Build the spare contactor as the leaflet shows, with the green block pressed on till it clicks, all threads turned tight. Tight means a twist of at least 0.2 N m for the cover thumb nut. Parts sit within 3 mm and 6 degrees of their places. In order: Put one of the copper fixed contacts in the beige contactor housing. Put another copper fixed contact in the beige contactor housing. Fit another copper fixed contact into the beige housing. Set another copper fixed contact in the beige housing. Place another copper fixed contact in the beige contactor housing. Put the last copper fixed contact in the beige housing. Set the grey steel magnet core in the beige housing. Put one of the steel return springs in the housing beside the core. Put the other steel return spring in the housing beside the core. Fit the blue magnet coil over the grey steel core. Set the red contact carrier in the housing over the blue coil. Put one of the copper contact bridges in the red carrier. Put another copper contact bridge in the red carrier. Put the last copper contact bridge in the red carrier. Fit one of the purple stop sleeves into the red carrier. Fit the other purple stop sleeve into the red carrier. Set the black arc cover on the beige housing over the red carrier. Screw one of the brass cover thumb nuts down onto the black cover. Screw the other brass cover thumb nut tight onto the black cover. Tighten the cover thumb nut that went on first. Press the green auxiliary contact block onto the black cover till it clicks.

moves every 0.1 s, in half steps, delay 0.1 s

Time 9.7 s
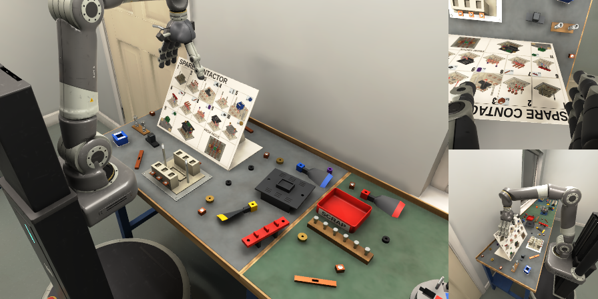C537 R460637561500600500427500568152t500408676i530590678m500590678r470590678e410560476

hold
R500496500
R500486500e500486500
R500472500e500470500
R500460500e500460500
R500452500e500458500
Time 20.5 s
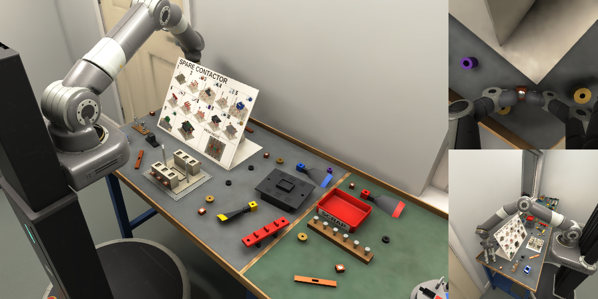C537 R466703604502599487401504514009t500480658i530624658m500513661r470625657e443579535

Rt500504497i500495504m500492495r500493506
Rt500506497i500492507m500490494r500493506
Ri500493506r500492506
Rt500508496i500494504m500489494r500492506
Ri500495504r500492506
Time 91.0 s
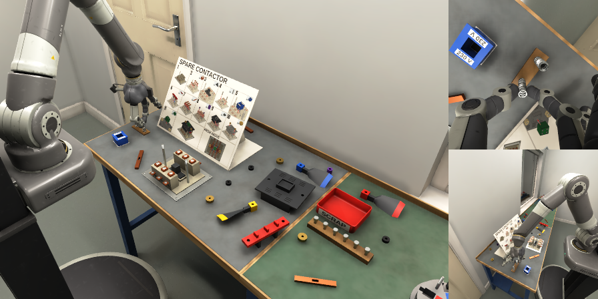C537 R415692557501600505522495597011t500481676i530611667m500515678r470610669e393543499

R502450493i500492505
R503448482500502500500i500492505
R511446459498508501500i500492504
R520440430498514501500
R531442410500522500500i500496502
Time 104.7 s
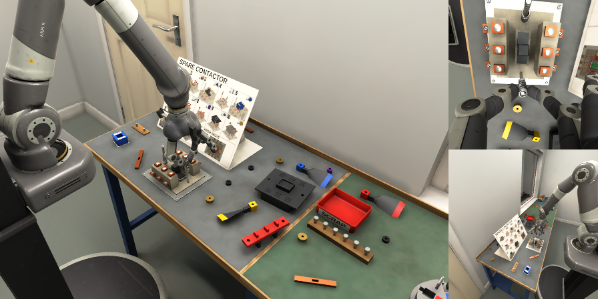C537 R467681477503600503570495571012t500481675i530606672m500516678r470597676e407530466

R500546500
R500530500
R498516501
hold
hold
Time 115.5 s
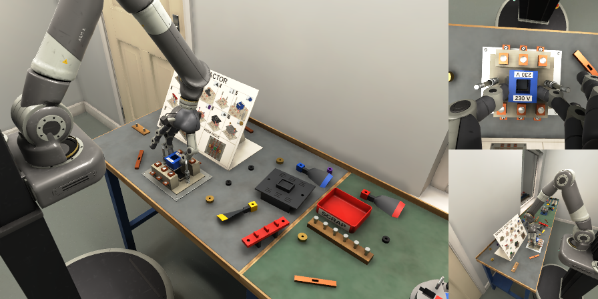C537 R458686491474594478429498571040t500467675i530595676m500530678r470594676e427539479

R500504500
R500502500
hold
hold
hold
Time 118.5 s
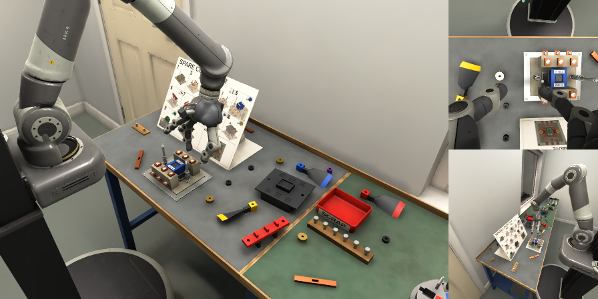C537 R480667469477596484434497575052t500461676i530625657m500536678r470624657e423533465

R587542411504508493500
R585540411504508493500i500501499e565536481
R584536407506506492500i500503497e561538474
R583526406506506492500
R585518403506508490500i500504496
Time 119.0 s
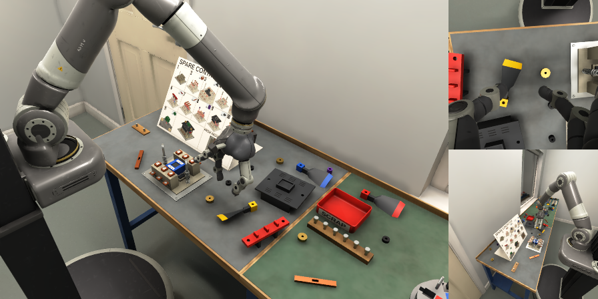C537 R503677444480598490440496580052t500461676i530622660m500536678r470624657e442542460

R583516406504508491500
R579514411504508491500i500503497
R566516425504506493500
R552518442503504495500
R532524466501502496500
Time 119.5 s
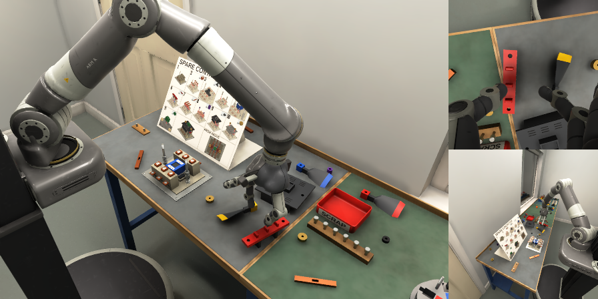C537 R525682419486599496445495584052t500461676i530620661m500536678r470624657e458556445

R516526485i500503497
R505514496
hold
Ri500503497
hold
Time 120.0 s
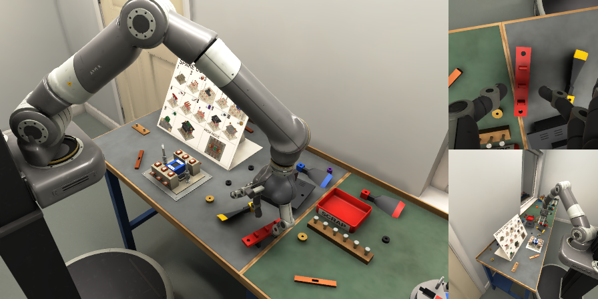C537 R527686418487599496445496584052t500461676i530619662m500536678r470624657e460559443

R500504500t500504500i500506495m500496500
R500516500t500505500m500495500
R500528500m500495500
R499534498t500505500m500495500
R499530498t500505500m500495500
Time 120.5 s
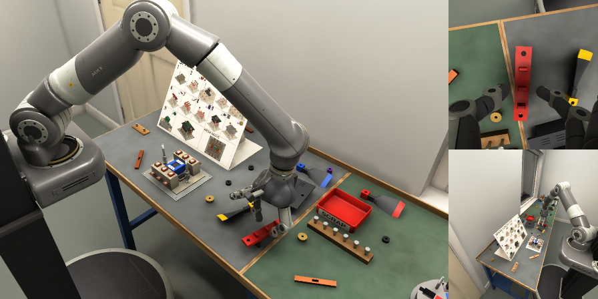C537 R527690418487599496446496584043t500465676i530624658m500532678r470624657e461560443

R500522500m500495500
R500514500t500504500m500495500e504506507
Rt500504500m500495500
R498502501t500504500m500495500
Rt500504500m500495500
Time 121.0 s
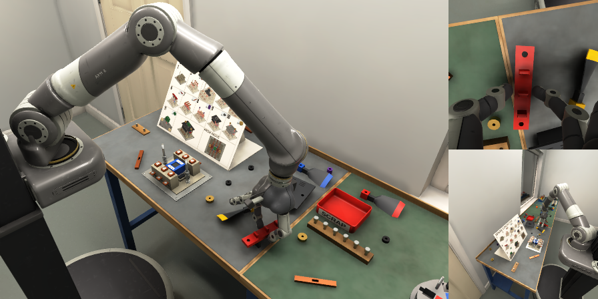C537 R527695417487599496445496584030t500471676i530624657m500524678r470624657e464563443

Rt500504500m500495500
Rt500499500m500499500
Rt500505498i500499501m500490496r500498502
Rt500512496i500495504m500480492r500494505
Rt500517494i500491507m500474489r500493506
R500496500i500492506r500492506
R497476503500504500500t500517494i500492506r500492506
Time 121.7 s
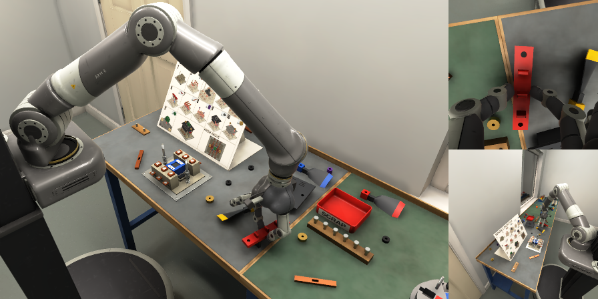C537 R527695417487599496445496584022t500474675i530618663m500519678r470619662e463563443

R489452512500510500500i500492505r500492506
R468432534499524498500i500492505r500492505
R445420555500538500500i500492505r500492505
R430422570500544500500i500492505r500492505
R422430578501544502500i500492505r500492505
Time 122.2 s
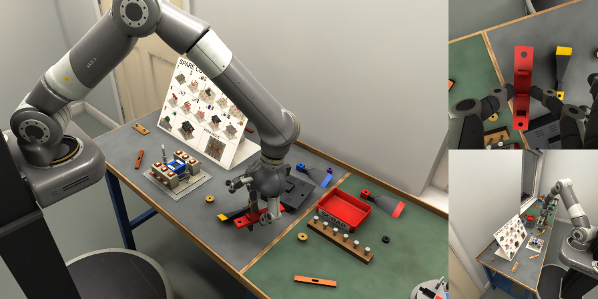C537 R518679426488599498465497594022t500474675i530606670m500519678r470606671e450548450

R417442582501544502500i500492504
R414450587501544502500
R411456590501544502500i500496502e413450531
R409462590501546502500i500497501
R407468591501546502500
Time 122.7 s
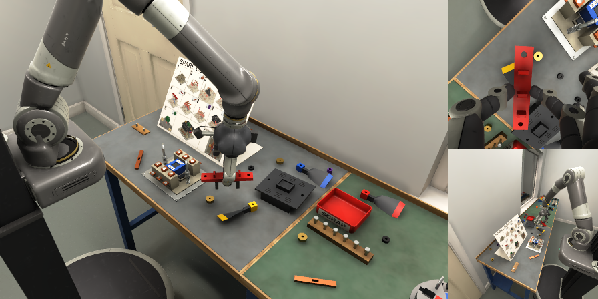C537 R495665450489599504507497600022t500474675i530597675m500519678r470600675e425532458

R407472589501546504500
R407480591501544504500
R408490593501544502500
R409504590502546501500
R416520584502548501500
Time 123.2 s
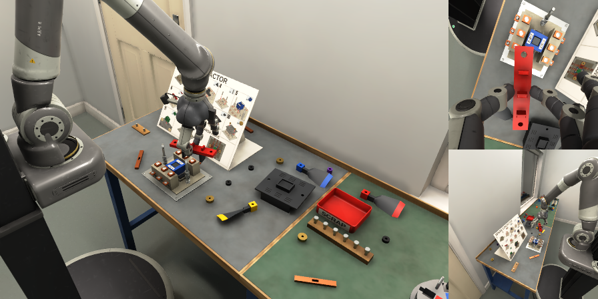C537 R469660475491599509549497587022t500474675i530595676m500519678r470600675e403524455

R436540566501540502500
R457554546501528502500
R480552524502516501500
R495540505
R501520498
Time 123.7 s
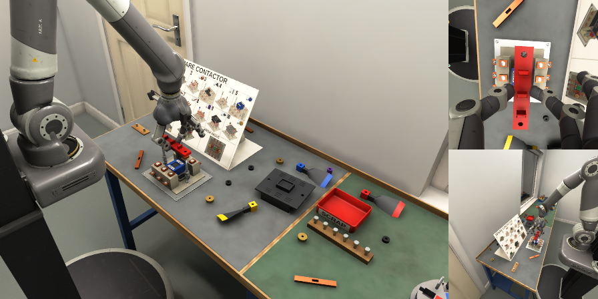C537 R456671489493599511571497571022t500474675i530595676m500520678r470600675e404525459

hold
R500498500
hold
hold
R500502500498500501500
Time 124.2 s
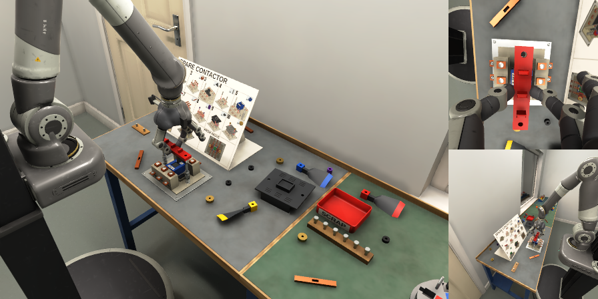C537 R456674488493599512571496571022t500474675i530595676m500519678r470600675e406526461

R498504501
R500512500498500501500
R499518498
R500512500
hold
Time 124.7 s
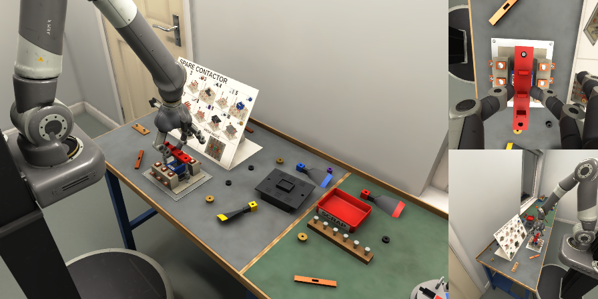C537 R456677488493599510571498570022t500474675i530595676m500519678r470600675e408527463

hold
R500520500
R500542500
R500546500
R500536500
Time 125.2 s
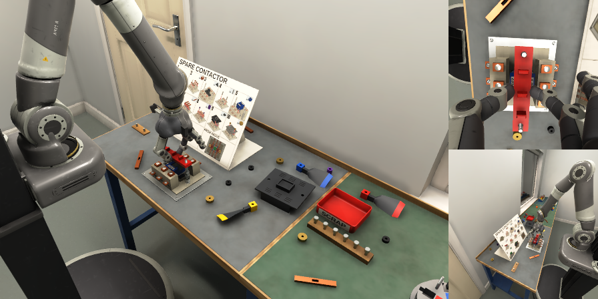C537 R456683489493599510571498570022t500474675i530595676m500520678r470600675e413529467

R499518498
hold
hold
hold
R500502500t500513496m500482493
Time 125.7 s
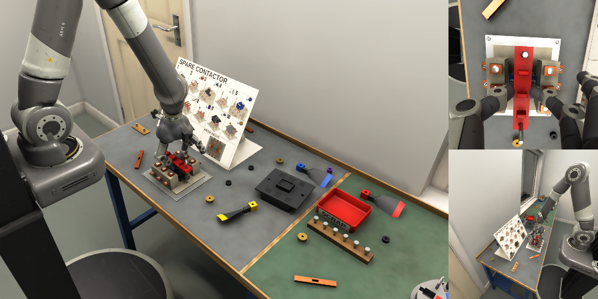C537 R456687488493599511571498571022t500474675i530595676m500520678r470600675e417531469

R500504500t500504499m500494498
Rt500499500m500501500
R500500500t500498500m500502500
R500500500t500496500m500502500
R500498500m500502500
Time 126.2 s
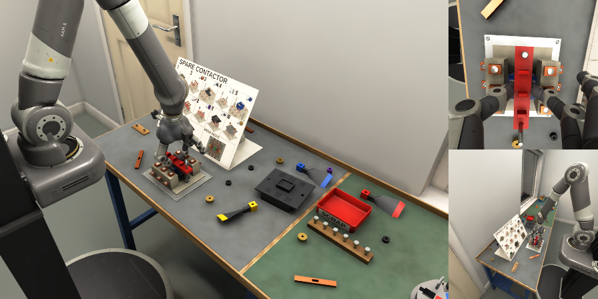C537 R456688488493599511571498570026t500473675i530595676m500522678r470600675e418531469

R500486500t500496500
R499474498t500496500m500502499
R498470499t500498500i500507497m500503500r500506497
R500476500t500501500i500516491m500503500r500514491
R501488502i500517491r500517488
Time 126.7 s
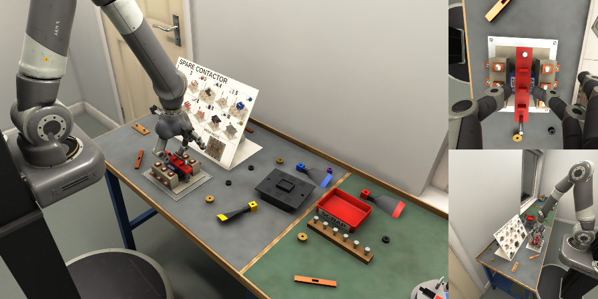C537 R456682488493599511571497570033t500469675i530601673m500526678r470605672e412528466

Ri500516490m500502500r500515489
R500500500i500514490r500512491
Ri500511491r500508494
Rt500499501r500504496
Rt500491504m500509503
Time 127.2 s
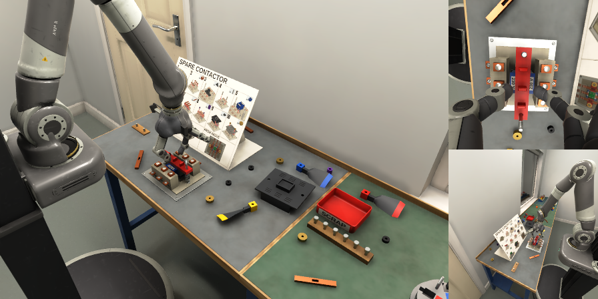C537 R456682488493599511571498570033t500471675i530622659m500527678r470623658e412528466

Rt500470507m500529506r500503497
Rt500451503i500501499m500545503r500503497
Rt500447497i500501499m500548498r500503497
Rm500537494r500503497
Rr500503497
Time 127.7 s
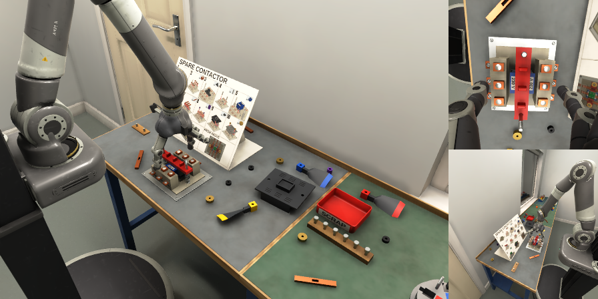C537 R456682488493599511571498570133t500421680i530624657m500577682r470619662e412528466

Rt500491496r500503497
Rt500496498
R498498501500496500500t500501499m500496500r500507494
R494488508500484500500t500511499m500488500
R488478516500470500500m500488500
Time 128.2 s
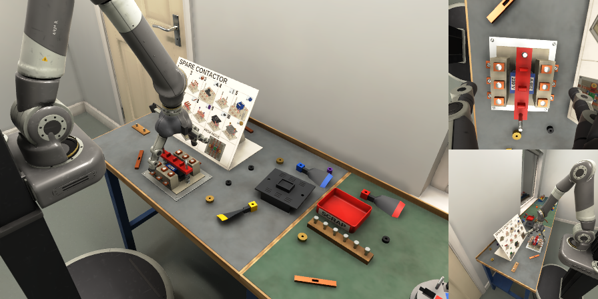C537 R456681489492599510569498573152t500411676i530624657m500587678r470620661e412528466

R480476524500454500500t500510499m500489499
R472478533500440500500t500508500m500489500
R471482537500432500500t500507500m500489500
R469486538500430500500t500507500m500488500
R471488537500432500500t500507500m500488500
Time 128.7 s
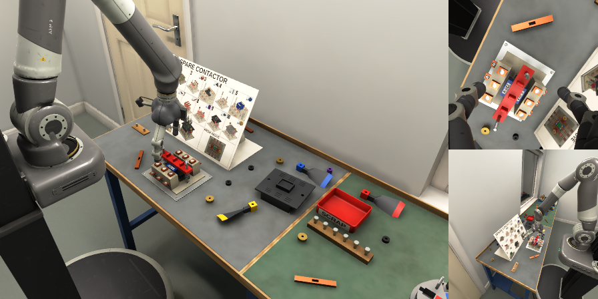C537 R448675498489599504516497599116t500426676i530624657m500566678r470625657e406526464

R473490535501432502500t500507500m500488500
R474494532501430502500t500508500m500488500
R476498532500432500500t500508500m500488500
R476502532500432500500t500509500m500488495
R474506534501432502500t500509499m500488489e498506523
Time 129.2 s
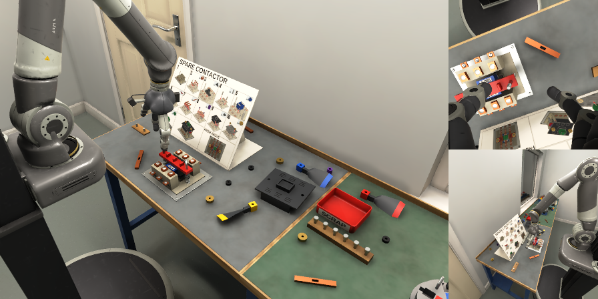C537 R441674507488599496451498587087t500437676i530624657m500547677r470625657e406527467

R471510537501432502500t500510500m500487483
R467516537500432500500t500510500m500489487
R459528530500432500500t500510499m500491493
R453540524500432500500t500511493m500497498
R443552512501436502500t500512488m500497500
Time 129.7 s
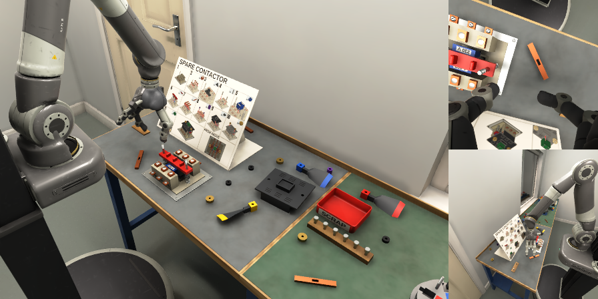C537 R432679515492599489410497544058t500449675i530624657m500531660r470625657e406529474

R438560501501442502500t500512484m500498500
R449560496502456499500t500512488
R463552494502470499500t500509493
R478540496502484499500t500499504i500499501m500495498r500499501
R491530496t500494505i500501500m500499500r500500499
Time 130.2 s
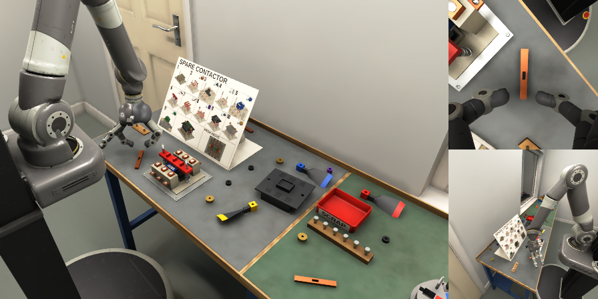C537 R418695515497599487400497501037t500467659i530624657m500528660r470625657e408535488

R498516499501498502500t500499499m500501500
Rt500503496r500501499
hold
hold
R500512500500502500500t500506499m500496500
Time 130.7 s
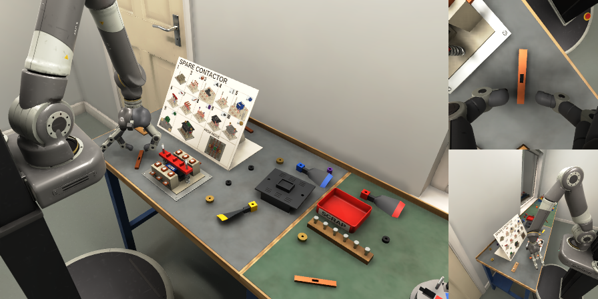C537 R418697515496599487400496500039t500467658i530625656m500529660r470622659e409537489

R502524499t500506500m500495500
R502526499m500495500
R500522500t500504500m500495500
R500516500t500503500m500495500
R502512499t500503500m500495500
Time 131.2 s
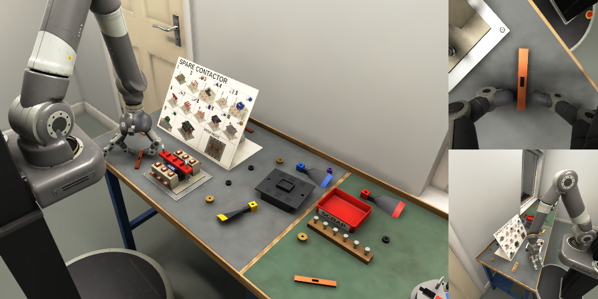C537 R418703515496599487400496501026t500473658i530625656m500522660r470623659e411540494

Rt500504500m500495500
Rt500504500m500495500
Rt500504499m500495500
R500500500499500498500t500504499m500495500
Rt500504500m500495500
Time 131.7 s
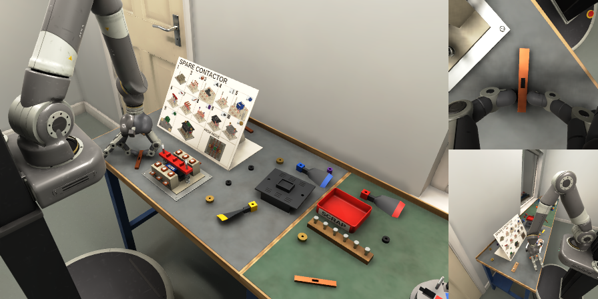C537 R419704515496599487400496501014t500478658i530625656m500515660r470623659e412541495

Rt500504500m500495500
Rt500505500m500495500
Rt500505500m500498500
Rt500501499i500499501m500497498r500502498
Rt500504497i500495504m500491494r500499501
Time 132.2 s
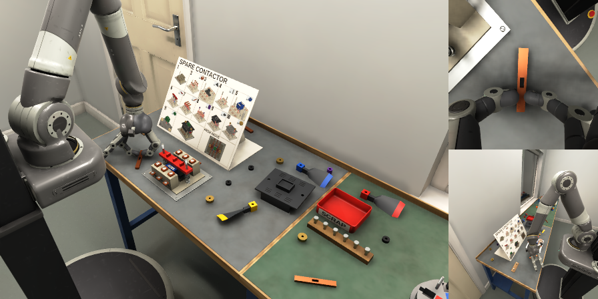C537 R419704515497599487400497501006t500482659i530625656m500511661r470623659e411541495

R500496500t500507495i500493506m500485491r500495504
R504474499500504500500t500508495i500493506m500485491r500492507
R513446496500512500500t500510494i500492506m500484491r500491507
R538420489501528498500i500492506r500492506e475452428
R561404481501544496500i500492506r500492505
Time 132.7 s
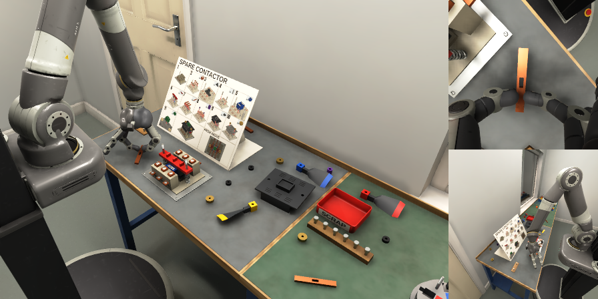C537 R421696514497599487400497507006t500481659i530615665m500510660r470614666e410537490

R575402472498552494500i500492505m500485491r500494504
R585412463496552495500i500492505r500495503
R585434455496550495500i500492505r500494503
R579462450496546495500i500492504r500496502
R570502455496542495500r500495502
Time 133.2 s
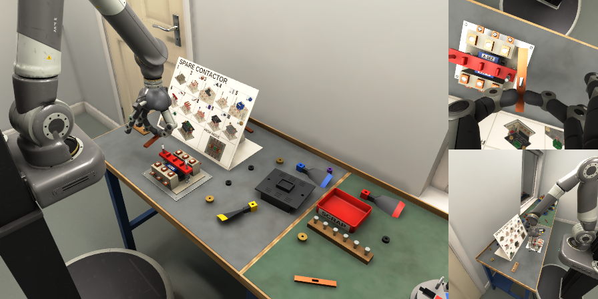C537 R442673505496599489415502552006t500481659i530604672m500510660r470603672e404527469

R559536467497538497500i500496502r500495502
R534546482498524499500i500495502r500495502
R511538495r500495502
R500520500
R500506500499500498500
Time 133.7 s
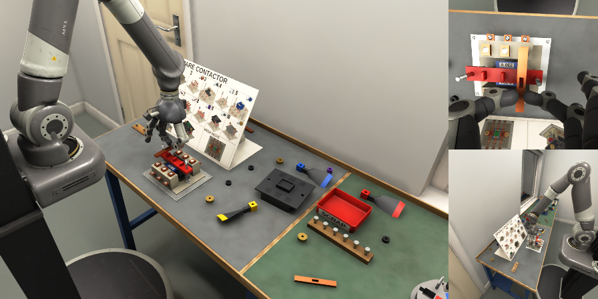C537 R452681499494599488429504570006t500481659i530595676m500510660r470596675e412530473

R500500500
hold
hold
R500504500500498500500
R500508500498498501500
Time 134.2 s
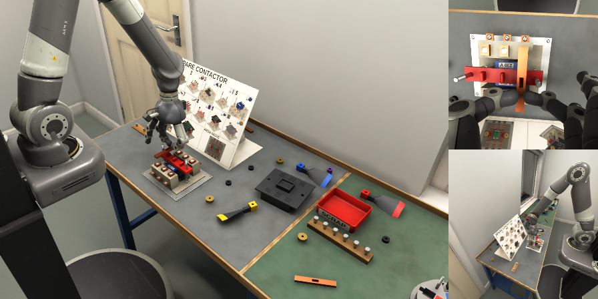C537 R452682499495599488429505570006t500481659i530595676m500510660r470595676e412531474

R500516500
R500518500
R500512500
hold
hold
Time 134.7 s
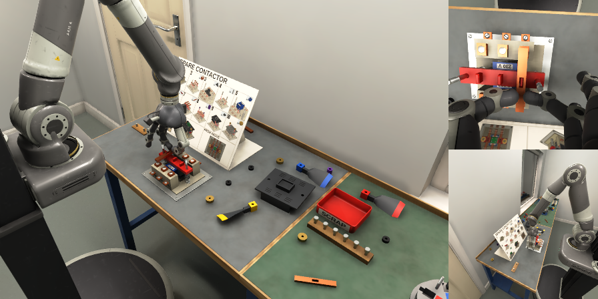C537 R452686499495599487428505570006t500481659i530595676m500510660r470595676e415533477

R500504500t500508495m500489494
R500508500t500503498m500496498
R500508500t500499500m500501500
R500504500t500497500m500502500
Rt500496500m500504500
R500498500t500494500i500509496m500509500r500508496
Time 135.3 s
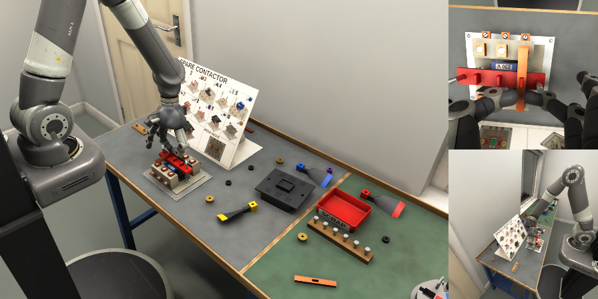C537 R452687499495599487428505570008t500480659i530595676m500511661r470595676e416533477

R500482500t500498500i500517491r500519490
R500468500t500500499i500517490r500520488
R498466499i500516489r500517488
R499472498i500514489r500512491
R500484500t500501500i500511492r500509493
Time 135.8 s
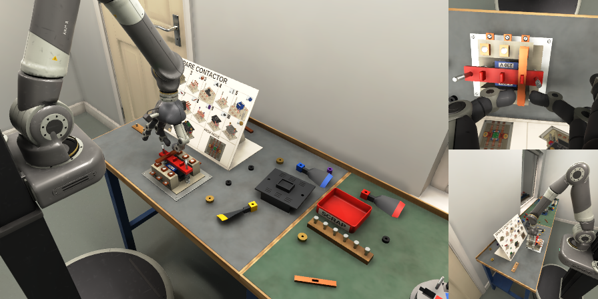C537 R452681499495599488428505569019t500477658i530615664m500520661r470617663e411530473

Ri500507495
hold
Rr500502498
Ri500500499
R500492500e497492503
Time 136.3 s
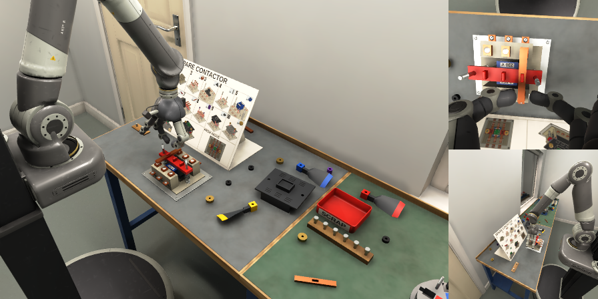C537 R452680499495599487428505570019t500478658i530623658m500520661r470622659e411530472

R500478500i500503497r500503497e497478503
R500464500e500464500
R500454500i500505496e496456495
R500450500i500505496e494456493
R500456500i500503497r500504496e497458497
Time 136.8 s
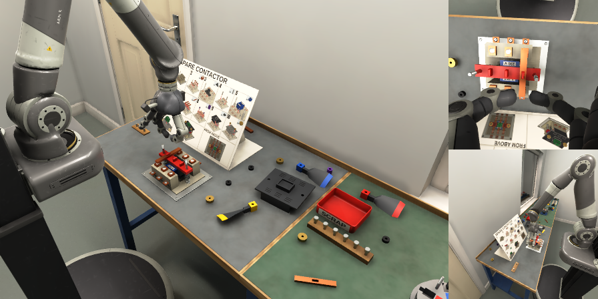C537 R452672499495599487428505570019t500478658i530622659m500520661r470622659e410523472

R500460500i500500499e500460500
R500462500i500501499e501460502
R500460500i500503497e500460500
R500462500e500460500
R502464499e501462502
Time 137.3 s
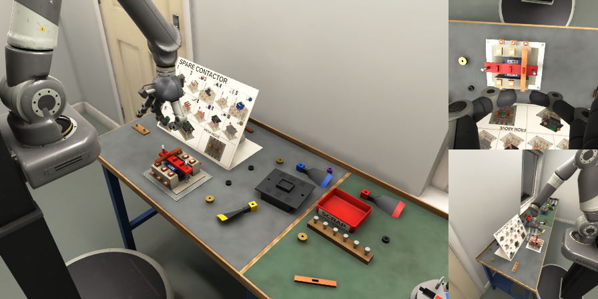C537 R452660499495599487428505570019t500478658i530622659m500520661r470622659e410512472

R500464500e502462501
R500472500e506464507
R500486500e507478509
R500496500
hold
